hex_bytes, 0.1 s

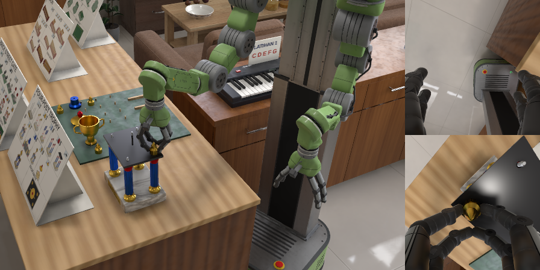R -112 984 1324, 0 100 -1, -97 0 23, 20, tips 18 -19 146, 18 17 146, -18 6 142, -18 -6 142. L 346 1048 1195, 0 100 0, -78 0 63, 126, tips 18 74 147, 18 -74 147, -18 -74 147, -18 74 147. Base. Camera 1956, 2 58 82, 100 -4 0

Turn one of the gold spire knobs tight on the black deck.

800800800800800800CC47FF7E280780081D8078008178078007E9807800800800800800800000800800800800800800800800800800800800800800800
